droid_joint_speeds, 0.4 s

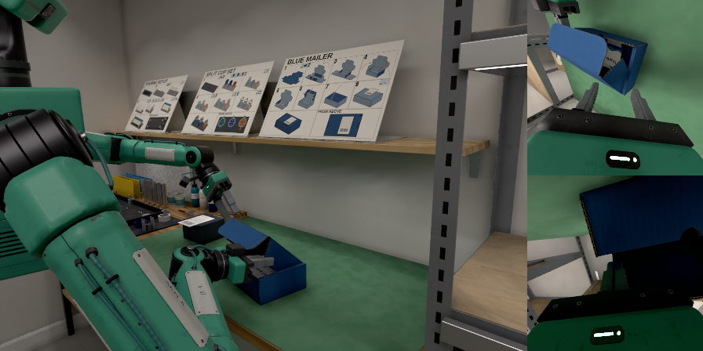R joints 24 33 -71 124 -44 -80 81, 521 -104 103, 98 -3 -18, 4 100 4, 2. L joints 74 53 -84 116 86 -51 60, 546 122 165, 19 -57 -80, 6 82 -57, 60. Torso joints 659. Base. Camera 73 -781 473, 54 82 -19, 83 -55 -3

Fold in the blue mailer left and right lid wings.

[0.00, 0.01, -0.01, 0.00, -0.01, 0.02, 0.00, 0.85, -0.13, -0.21, 0.05, -0.38, 0.51, -0.07, -0.40, 0.46, 0.000, 0.000, 0.000, 0.000]
